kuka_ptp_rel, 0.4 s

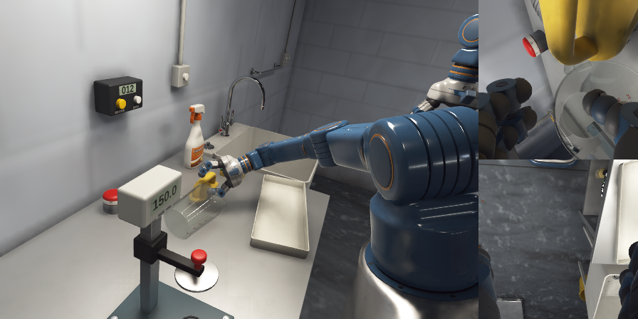R joints -29 38 8 89 -23 67 -43, 444 63 428, 0 0 -100, 0 100 0, 115, tips 0 -72 116, 15 70 117, -15 70 117. L joints 20 100 -79 38 3 66 92, 377 633 107, -60 67 -44, -3 -56 -83, 42, tips 0 33 116, 15 -32 118, -15 -31 117. Torso joints 416. Camera -395 284 592, 86 29 -42, 38 -92 15

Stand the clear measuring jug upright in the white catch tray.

R: PTP_REL {A1 -0.03, A2 0.09, A3 0.00, A4 -0.12, A5 -0.01, A6 0.06, A7 0.01}
L: PTP_REL {A1 -4.40, A2 -0.67, A3 0.85, A4 16.49, A5 -0.02, A6 -12.44, A7 -0.47}
L: GRIP(34.4)
L: SET_thumb({thumb_x 0.0, thumb_y -2.8, thumb_z 0.4})
L: SET_index({index_x 0.0, index_y 2.6, index_z 0.6})
L: SET_middle({middle_x 0.1, middle_y 1.9, middle_z 0.0})
